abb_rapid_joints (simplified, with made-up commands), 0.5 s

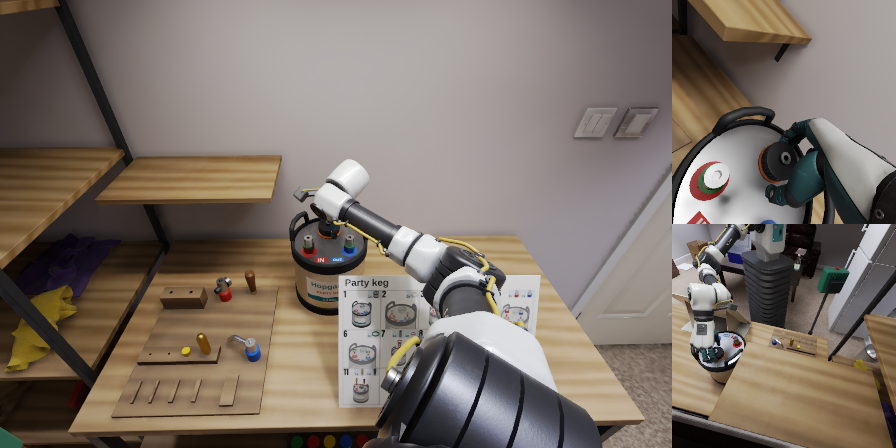R joints 9 59 81 38 -64 35, 442 -648 216, -1 0 -100, 78 -63 -1, 63, tips 15 8 124, 24 86 125, 6 86 126, -10 40 61, -22 40 55. Torso joints 437. Base. Head -56 38. Camera 38 -79 772, 44 -65 -62, -83 -56 0
MoveAbsJ [9.3,59.1,81.0,37.6,-64.0,35.2], v10, fine, tool0;
g_MoveTo 62.8;
Set_thumb [14.9,7.9,124.2];
Set_index [24.0,85.8,125.0];
Set_middle [5.6,85.6,125.6];
Set_ring [-9.9,40.3,61.4];
Set_little [-21.8,39.5,55.1];
Set_torso [436.5];
Set_base [0.0,0.0,0.0];
Set_head [-56.1,38.0];

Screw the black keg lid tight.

MoveAbsJ [18.2,62.9,66.2,73.9,-62.8,-26.6], v300, fine, tool0;
g_MoveTo 57.7;
Set_thumb [14.8,12.3,124.2];
Set_index [23.9,82.1,124.9];
Set_middle [6.6,84.0,124.5];
Set_ring [-9.9,40.2,66.0];
Set_little [-20.7,38.9,59.7];
Set_base [0.0,0.1,0.0];
